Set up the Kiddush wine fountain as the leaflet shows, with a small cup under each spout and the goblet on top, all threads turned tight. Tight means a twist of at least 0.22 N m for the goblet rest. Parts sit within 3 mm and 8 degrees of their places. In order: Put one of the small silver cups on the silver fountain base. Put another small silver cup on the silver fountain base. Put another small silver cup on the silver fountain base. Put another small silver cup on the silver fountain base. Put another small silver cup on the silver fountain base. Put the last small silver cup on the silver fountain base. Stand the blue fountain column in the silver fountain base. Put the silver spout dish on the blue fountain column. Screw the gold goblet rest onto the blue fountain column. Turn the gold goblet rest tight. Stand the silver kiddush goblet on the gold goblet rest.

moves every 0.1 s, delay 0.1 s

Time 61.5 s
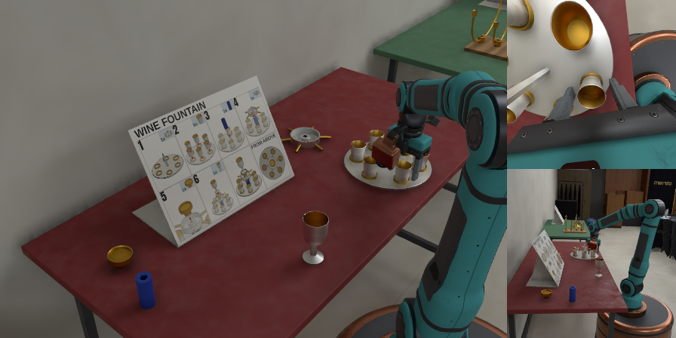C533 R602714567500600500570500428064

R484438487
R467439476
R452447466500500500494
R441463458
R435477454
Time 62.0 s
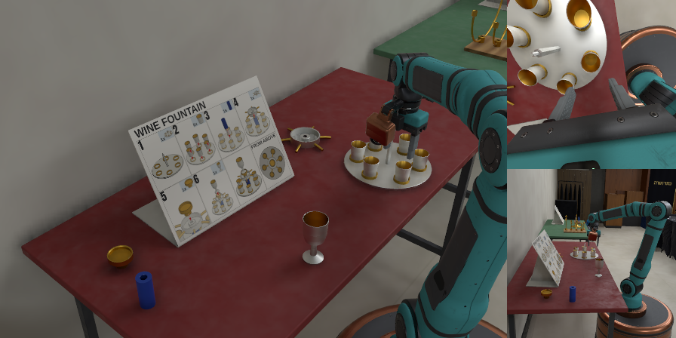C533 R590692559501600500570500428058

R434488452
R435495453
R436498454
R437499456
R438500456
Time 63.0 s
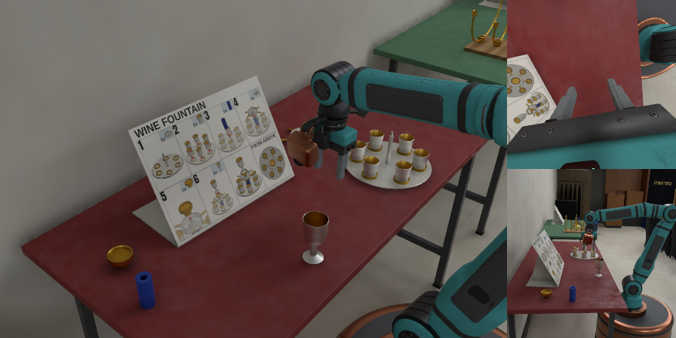C533 R539687524501600501570500428058

R433501453
R430500451
R427500449
R425500447
R424501446
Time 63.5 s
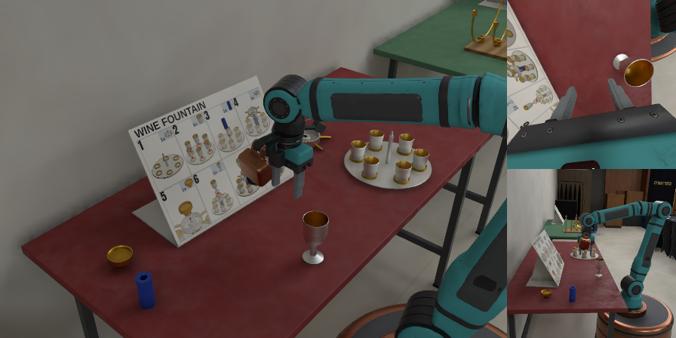C533 R512687505501600501570500428058

R423500446
R423500446
R423500445
R422501445
R422501445
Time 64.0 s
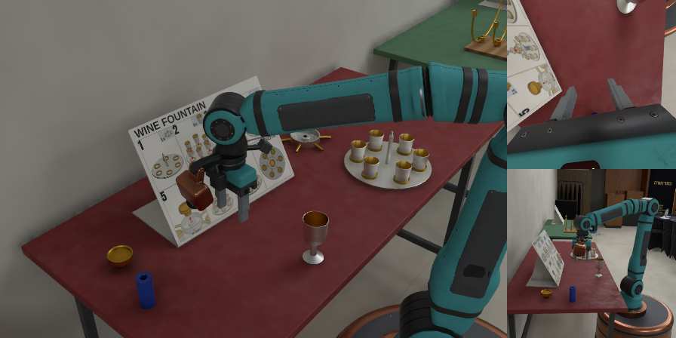C533 R481687484501600501570500428058

R423503446
R424505446
R430513450
R438521456
R456528469
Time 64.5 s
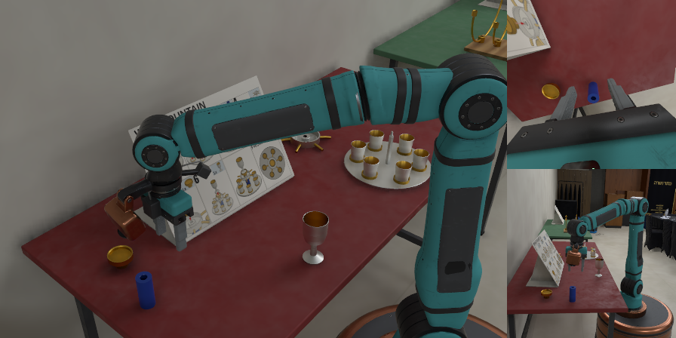C533 R451689463501600501570500428058

R473530481
R488523491
hold
hold
hold
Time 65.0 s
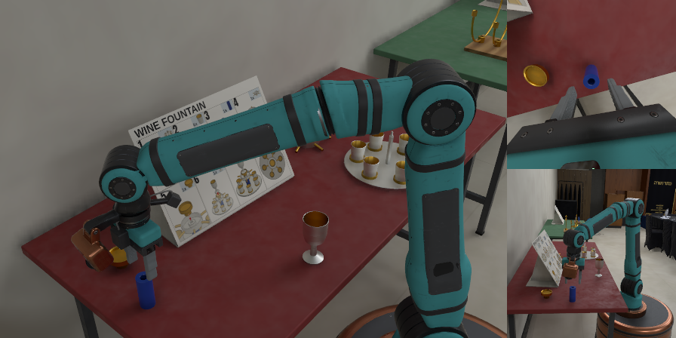C533 R442698457500600500570500428058

hold
hold
hold
R501499501
R501499502
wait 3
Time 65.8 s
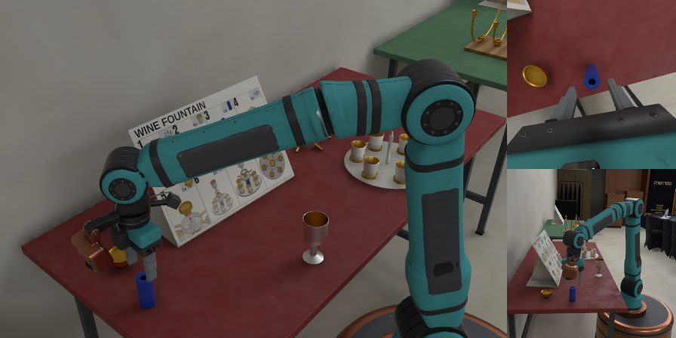C533 R442699457500600500570500428058

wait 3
R501515500
R501530499
R501538499
R502534500
R502525500
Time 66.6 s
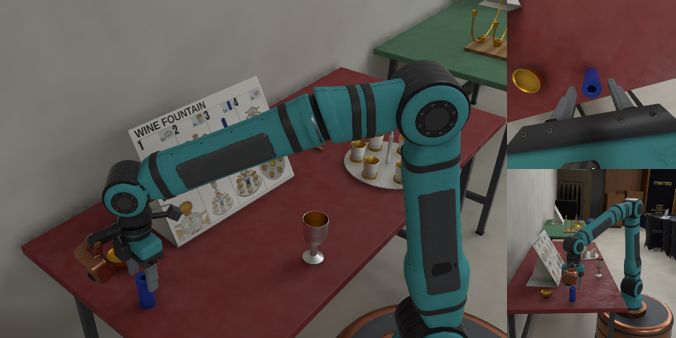C533 R442708457500600500570500428058

R502517501
R501509500
hold
hold
hold
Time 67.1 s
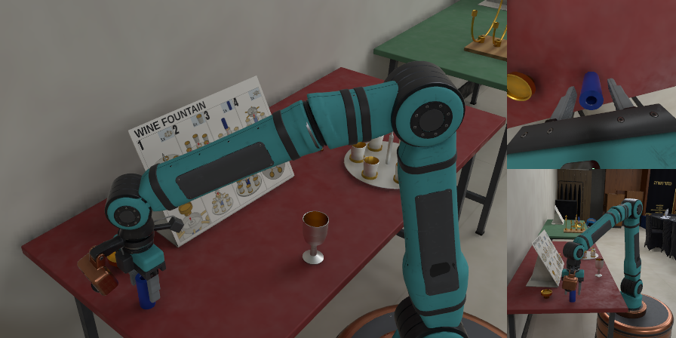C533 R442714457500600500570500428058

R501499501500500500462
hold
hold
hold
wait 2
R504486503
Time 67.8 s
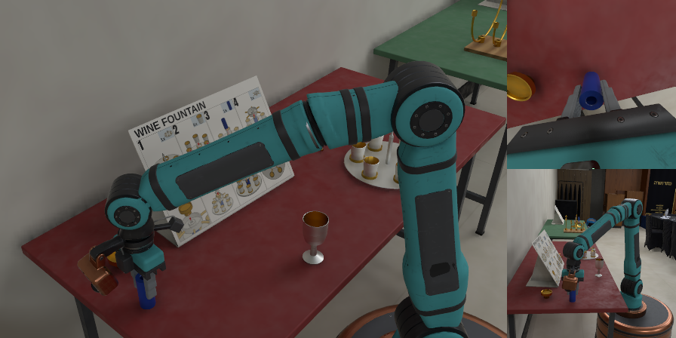C533 R442714457500600500570500428033

R509474507
R523465519
R538463532
R553467545
R563473552
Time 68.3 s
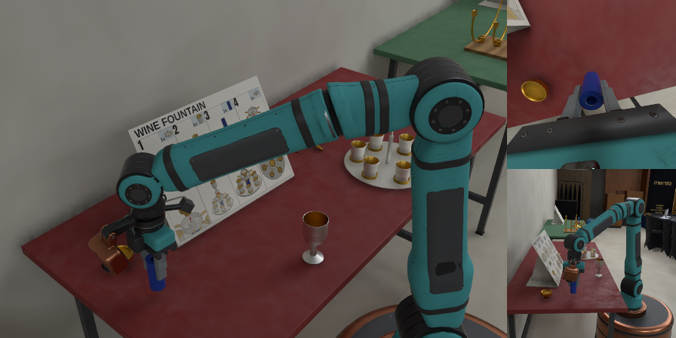C533 R452702466500600500570500428033

R568479556
R570483558
R570485559
R571486559
R571486559
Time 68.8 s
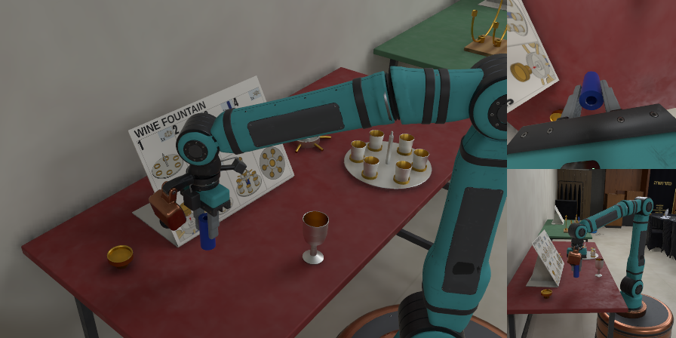C533 R479695489500600499570500428033

R571486559
R571486559
R571486559
R571487559
R571486559
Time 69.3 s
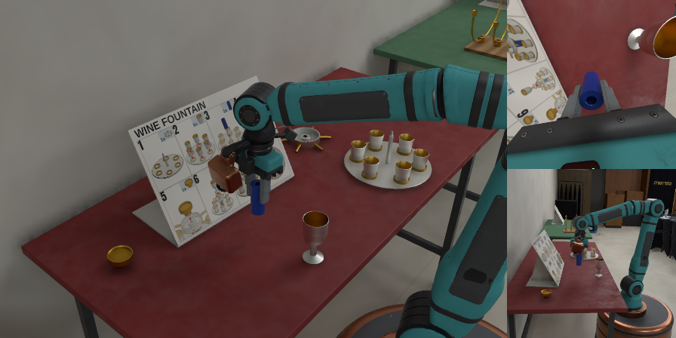C533 R507690512499600499570500428033

R570487558
R569487557
R568487557
R568487556
R568487557
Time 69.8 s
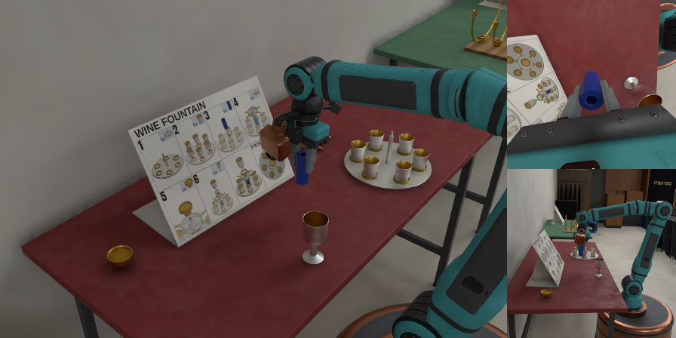C533 R531686533499600499570500428033

R569487556
R569486557
R570486558
R571486559
R572487560
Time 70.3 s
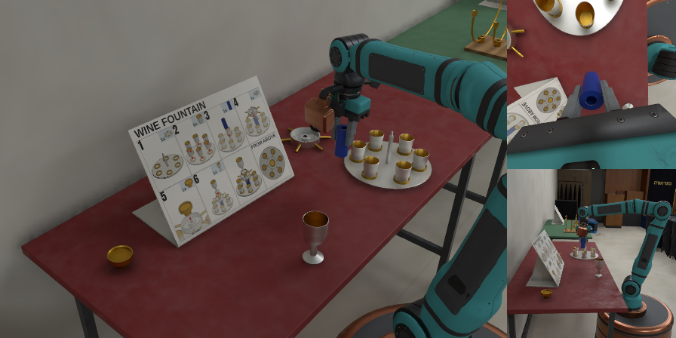C533 R558681556499600499570500428033

R572487560
R572488560
R569493556
R563500552
R549509540
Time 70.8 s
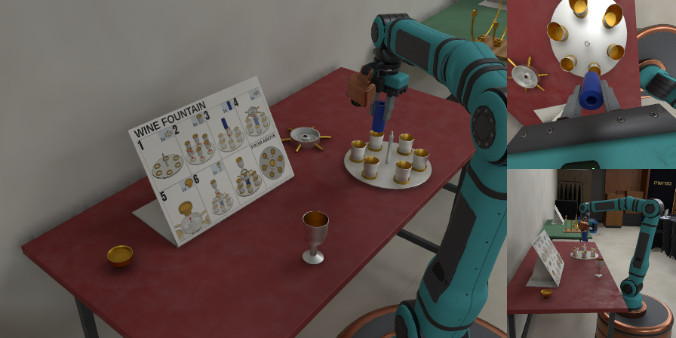C533 R588677581499600499570500428033

R533516526
R518515514
R508510506
hold
hold
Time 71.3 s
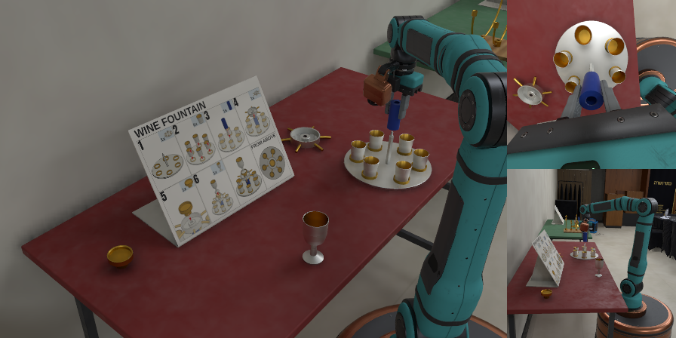C533 R596682588500600500570500428033

R501499499
hold
hold
hold
R500499498
hold
hold
R501498498
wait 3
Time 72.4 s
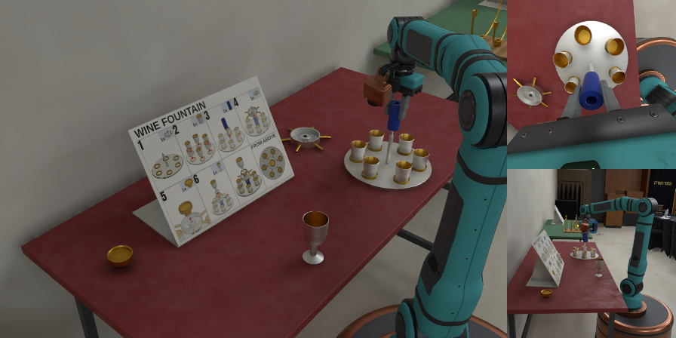C533 R596682588500600500570500428033

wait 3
R500505499
R500510499
R501515499
R501517499
R501522499
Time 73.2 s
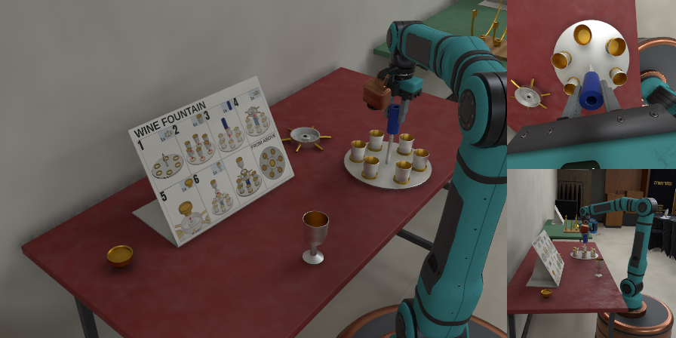C533 R596686588500600500570500428033

R501527499
R500535499
R501541499
R501545499
R501544499
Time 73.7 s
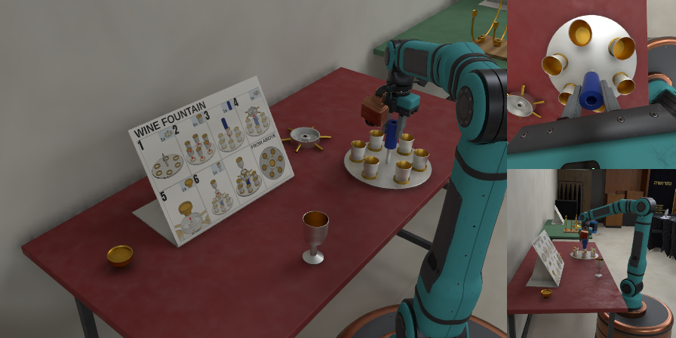C533 R596701588500600500570500428033

R501536498
R501525498
R501514499
hold
hold
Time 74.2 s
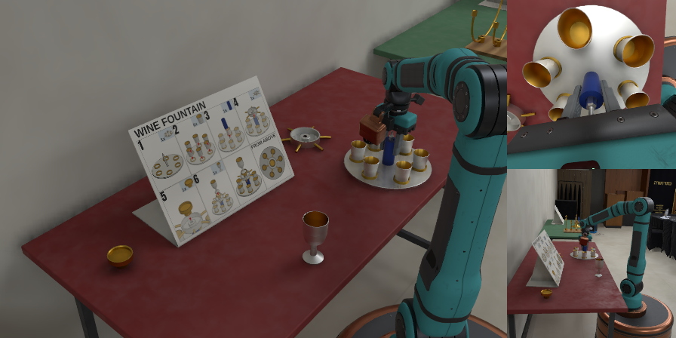C533 R596711588500600500570500428033

hold
R501499499500500500525
hold
hold
R500499499
hold
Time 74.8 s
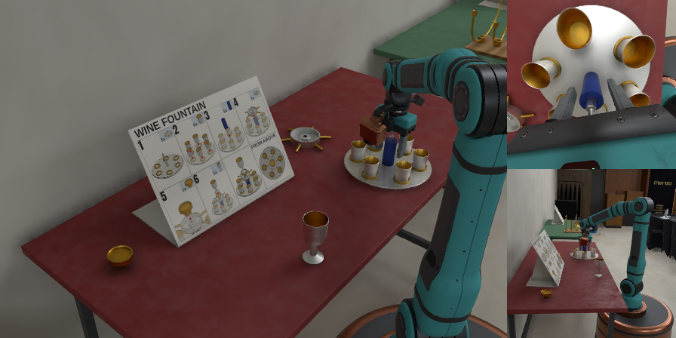C533 R596711588500600500570500428058

hold
R500485499
R500469499
R499451500
R497441501
R487446508500499500500
